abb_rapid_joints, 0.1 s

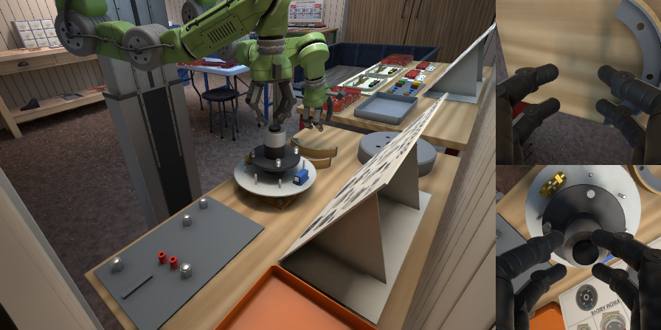R joints -24 -12 78 48 118 150 90, 472 -21 201, 0 0 -100, 61 80 0, 23, tips 18 -20 146, 18 19 147, -18 21 146, -18 -20 146. L joints -3 -23 71 49 119 120 -131, 475 262 88, 1 34 -94, -2 -94 -34, 35, tips 19 25 147, 18 -26 146, -18 -26 146, -18 26 147. Torso joints 785. Base. Camera 828 -533 450, -55 65 -53, 78 63 -5
T_ROB_R: MoveAbsJ [-24.5,-12.2,78.1,47.6,118.0,150.0,89.9], vmax, fine, tool0;
T_ROB_R: g_MoveTo 23.5;
T_ROB_R: Set_thumb [18.0,-20.0,146.4];
T_ROB_R: Set_index [18.4,19.5,146.5];
T_ROB_R: Set_middle [-18.4,20.9,146.0];
T_ROB_R: Set_ring [-18.4,-20.0,146.5];
T_ROB_L: MoveAbsJ [-3.4,-23.2,71.3,48.8,118.9,119.7,-131.3], vmax, fine, tool0;
T_ROB_L: g_MoveTo 34.8;
T_ROB_L: Set_thumb [18.8,24.7,146.5];
T_ROB_L: Set_index [18.4,-26.1,146.5];
T_ROB_L: Set_middle [-18.4,-25.9,146.3];
T_ROB_L: Set_ring [-18.4,26.1,146.6];
Set_torso [785.2];
Set_base [0.0,0.0,0.0];

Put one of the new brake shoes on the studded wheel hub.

T_ROB_R: MoveAbsJ [-19.1,-19.5,83.7,48.5,119.4,148.5,76.2], vmax, fine, tool0;
T_ROB_R: g_MoveTo 26.2;
T_ROB_R: Set_thumb [17.9,-20.9,146.3];
T_ROB_R: Set_index [18.4,21.3,146.5];
T_ROB_R: Set_middle [-18.4,21.6,146.1];
T_ROB_R: Set_ring [-18.4,-21.5,146.5];
T_ROB_L: MoveAbsJ [-10.6,-21.5,67.8,48.2,119.0,120.3,-123.9], vmax, fine, tool0;
T_ROB_L: g_MoveTo 24.2;
T_ROB_L: Set_thumb [18.8,17.7,145.0];
T_ROB_L: Set_index [18.4,-17.1,144.5];
T_ROB_L: Set_middle [-18.4,-16.9,144.3];
T_ROB_L: Set_ring [-18.4,17.1,144.6];
Set_base [-0.1,0.1,0.0];
